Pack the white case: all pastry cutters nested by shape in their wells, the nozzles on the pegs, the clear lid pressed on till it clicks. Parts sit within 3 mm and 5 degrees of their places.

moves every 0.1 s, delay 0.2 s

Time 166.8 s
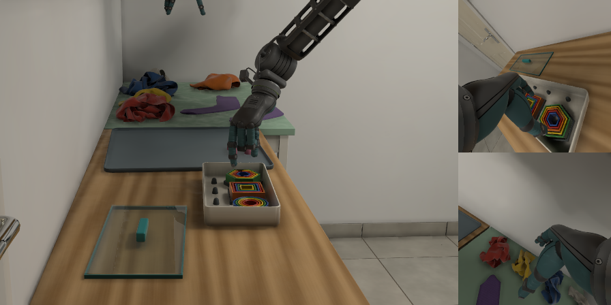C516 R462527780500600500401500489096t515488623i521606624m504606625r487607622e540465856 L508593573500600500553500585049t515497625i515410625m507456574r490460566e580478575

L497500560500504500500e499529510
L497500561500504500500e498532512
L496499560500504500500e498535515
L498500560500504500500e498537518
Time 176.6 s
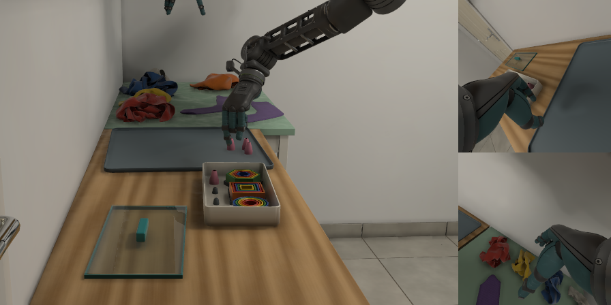C516 R462527780500600500401500489096t515488623i521606624m504606625r487607622e540465856 L504593611500600500545500589023t515480624i515427626m506457574r490460565e579501584

L519503554500511500500e502521515
L518506551500511500500
L513512538500509500500
L509517523501507500500
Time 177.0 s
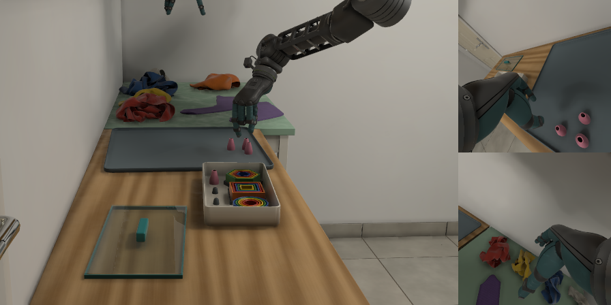C516 R462527780500600500401500489096t515488623i521606624m504606625r487607622e540465856 L512594636500600500561500579023t515480624i515427626m506457574r490460565e581511591

L504514510
hold
L499500500500500500500
hold
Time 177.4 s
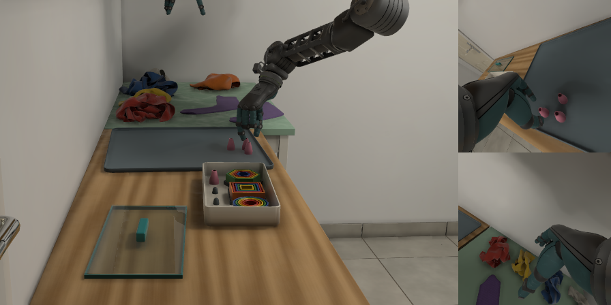C516 R462527780500600500401500489096t515488623i521606624m504606625r487607622e540465856 L514599642500600500566500576023t515480624i515427626m506457574r490460565e582514594

L500501499t500495500i500506500
L500505499
L500509498i500506500
L500513498t500496500i500506500
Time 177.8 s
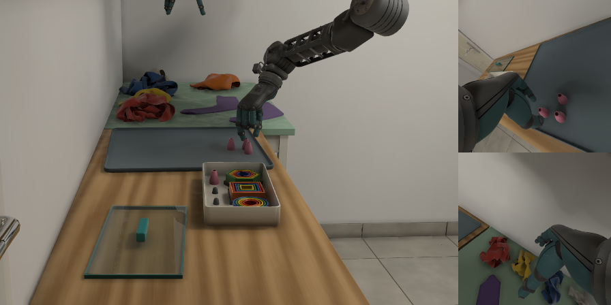C516 R462527780500600500401500489096t515488623i521606624m504606625r487607622e540465856 L514599642500600500566500575020t515478624i515429626m506457574r490460565e582514594

L500515499t500496500i500506500
L500513500i500506500
L500509500t500496500i500507500
Lt500496500i501507500
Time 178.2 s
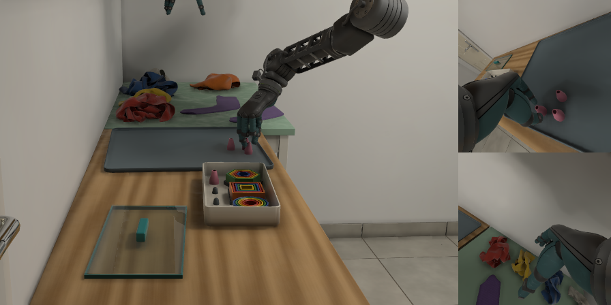C516 R462527780500600500401500489096t515488623i521606624m504606625r487607622e540465856 L514605641500600500566500576011t515473624i516436626m506457574r490460565e582516596

Lt500496500i501507500
L500500500t499500500i500503499
Lt500496499i500506498
Lt501492498i501508497m501500497r500500497
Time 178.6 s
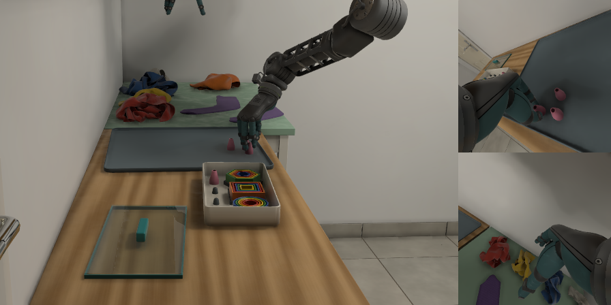C516 R462527780500600500401500489096t515488623i521606624m504606625r487607622e540465856 L514606641500600500566500576006t515470625i516442627m506457574r490460565e582517597

hold
Lt501491498i501508498m500500497r500500497
Lm500500497r500500497
Lm500500497
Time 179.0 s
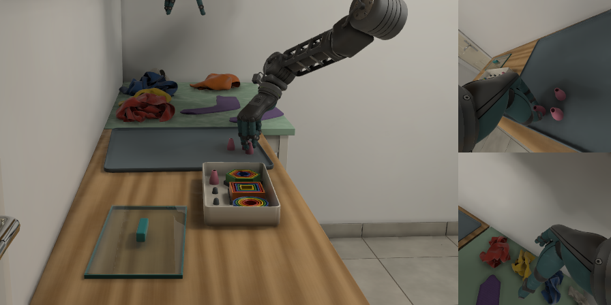C516 R462527780500600500401500489096t515488623i521606624m504606625r487607622e540465856 L514606641500600500566500576005t515470624i516443626m507457571r490460563e582517597

L500499500t501492498m500500497r500500497
L500489500
L500477498m500500497r500499498e498489489
L497468486500498500500
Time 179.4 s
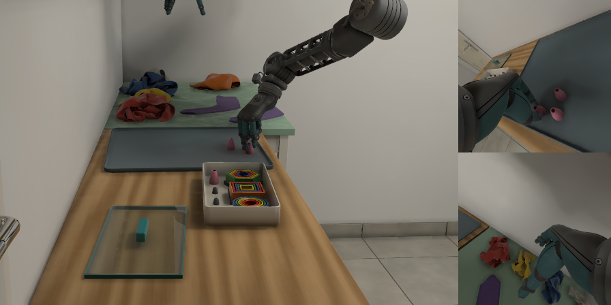C516 R462527780500600500401500489096t515488623i521606624m504606625r487607622e540465856 L514606641500600500566500576005t515470624i516443626m506457568r490460560e582517597

L494468472500495500500
L492478457500493500500m500499498r499499499
L491491449500493499500
L490499444500493499500
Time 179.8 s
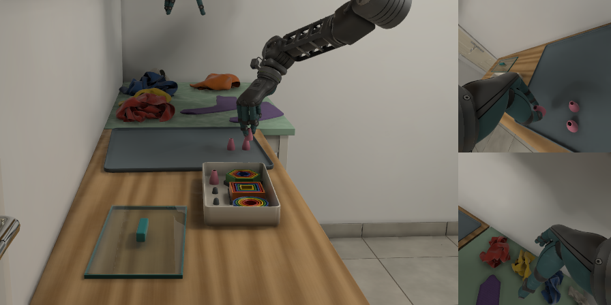C516 R462527780500600500401500489096t515488623i521606624m504606625r487607622e540465856 L512593631500600500561500579005t515470624i516443626m507456565r490458558e582507588

L489500443500493500500
L489500443499493500500
L490500443499492500500e494474487
L490500444500492500500
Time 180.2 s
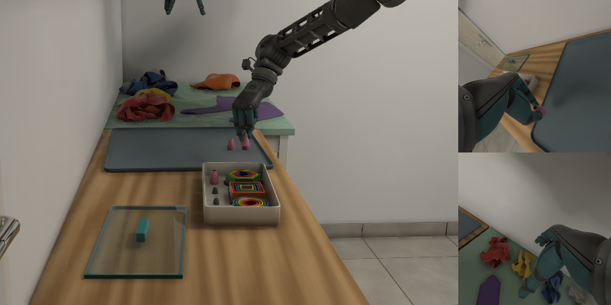C516 R462527780500600500401500489096t515488623i521606624m504606625r487607622e540465856 L509593611500600500554500584005t515470624i516443626m507455564r489458557e582497582

L489500443500493500500
L489500444500493500500
L490500444500493500500
L489500444499493500500
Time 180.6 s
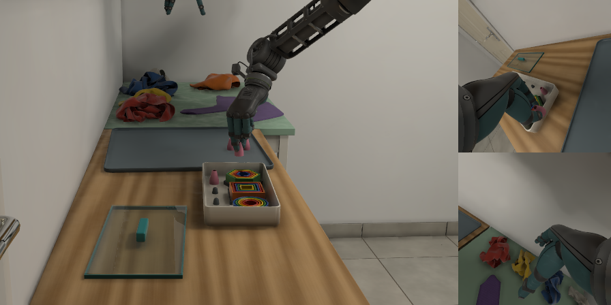C516 R462527780500600500401500489096t515488623i521606624m504606625r487607622e540466856 L505593585500600500544500590005t515470624i516443626m507455564r489458557e580486577

L489500443499493500500
L489500444500493500500
L490500444500493500500
L489500444499493500500
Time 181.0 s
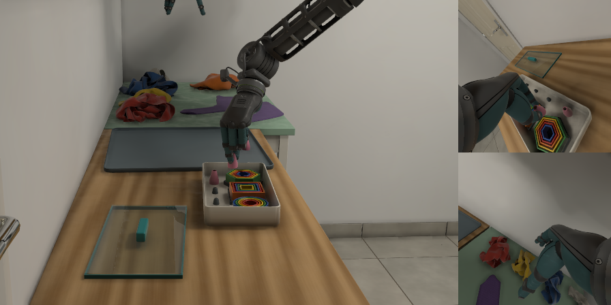C516 R462527780500600500401500489096t515488623i521606624m504606625r487607622e540466856 L501593562500600500535500594005t515470624i516443626m507455564r489458557e578484576

L489500444499492500500
L489501444499492500500
L489502446499493500500
L492506459499495500500
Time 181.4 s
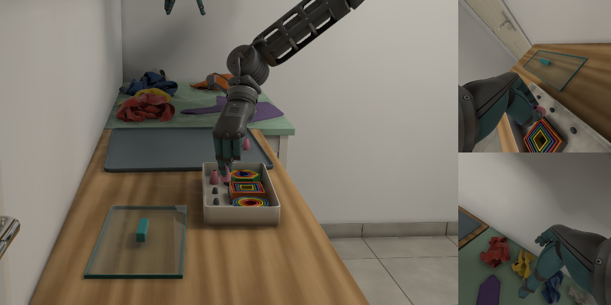C516 R462527780500600500401500489096t515488623i521606624m504606625r487607622e540466856 L498593542500600500526499597005t515470624i516443626m507455564r489458557e576487577

L495510475500497500500
L498509490
L499503497499499501500
hold
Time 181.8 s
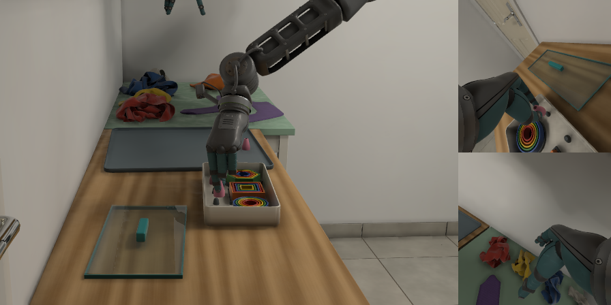C516 R462527780500600500401500489096t515488623i521606624m504606625r487607622e540466856 L496595527500600501519499598005t515470624i516443626m507455564r489458557e571495581

hold
L500503499
L499507498
L499514499e491509506
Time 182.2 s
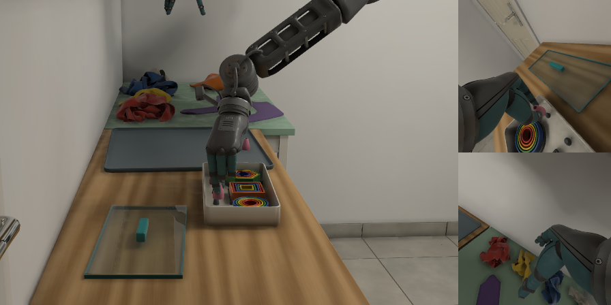C516 R462527780500600500401500489096t515488623i521606624m504606625r487607622e540466856 L496596527500600500519500598005t515470624i516443626m507455564r489458557e570496581

L498519500
L499519500
L500516501
L500510500
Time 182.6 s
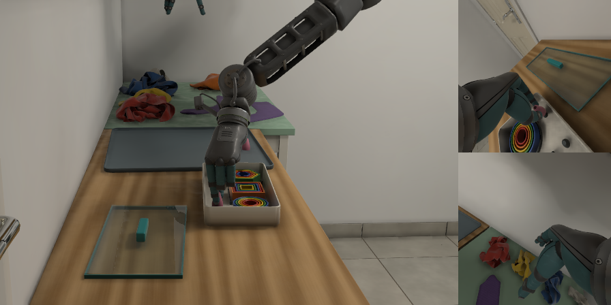C516 R462527780500600500401500489096t515488623i521606624m504606625r487607622e540465856 L495602526500600500519500598005t515470624i516443626m507455564r489458557e567499583

L500505499
L500502500
L500501500
L500501500
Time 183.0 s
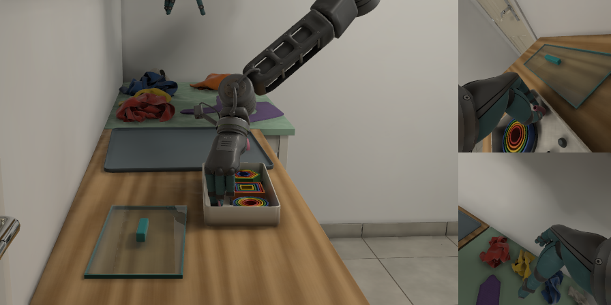C516 R462527780500600500401500489096t515488623i521606624m504606625r487607622e540465856 L495605526500600500519500598005t515470624i516443626m507455564r489458557e565503586

hold
Lt501494499i501506498
Lt500498499i500502499
Lt500501500i500499500
